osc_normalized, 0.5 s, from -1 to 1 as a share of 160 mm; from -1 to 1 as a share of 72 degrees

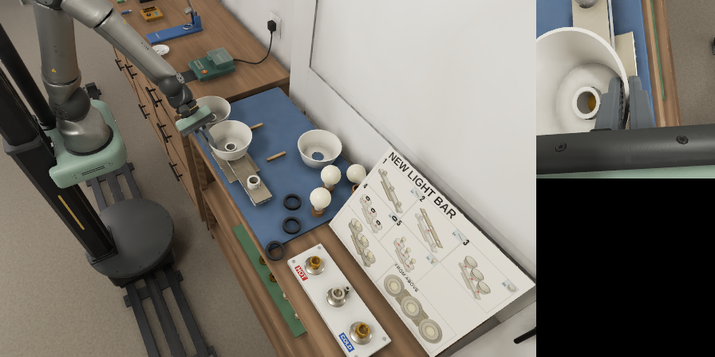R 382 -305 95, 23 -61 -76, -96 1 -29, 6. Base. Camera 150 -1098 953, 30 55 -78, 88 -47 1

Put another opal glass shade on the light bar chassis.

[0.000, -0.002, -0.073, 0.000, 0.000, 0.000, 1.00, 0.000, 0.000, 0.000]
